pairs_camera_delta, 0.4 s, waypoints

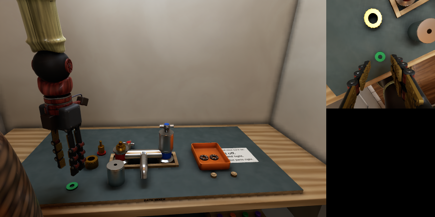R -270 157 573, -2 94 34, 94 13 -31, 47. Base. Camera 448, 3 -94 -34

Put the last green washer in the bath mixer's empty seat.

position x=-4 y=+61 z=+21 rotation rx=+0.4 ry=-1.2 rz=-0.2 | base forward=+0 left=+0 turn_left=+0.0
